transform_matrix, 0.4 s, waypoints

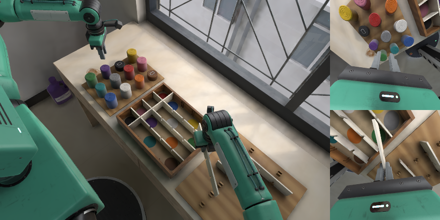R 545 -213 128, 0 0 -100, 82 -57 0, 5. L 504 377 229, 0 -1 -100, -71 -71 0, 25. Base. Camera 191 -337 935, 38 38 -85, 73 -68 2
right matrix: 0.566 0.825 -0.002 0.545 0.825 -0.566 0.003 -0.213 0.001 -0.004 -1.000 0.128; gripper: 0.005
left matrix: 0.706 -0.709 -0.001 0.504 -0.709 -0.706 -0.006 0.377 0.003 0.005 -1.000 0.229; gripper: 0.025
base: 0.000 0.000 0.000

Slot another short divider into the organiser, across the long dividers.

right matrix: 0.860 0.511 -0.001 0.558 0.511 -0.860 0.002 -0.108 0.001 -0.002 -1.000 0.127; gripper: 0.000
left matrix: 0.706 -0.708 -0.001 0.504 -0.708 -0.706 -0.007 0.377 0.004 0.006 -1.000 0.228
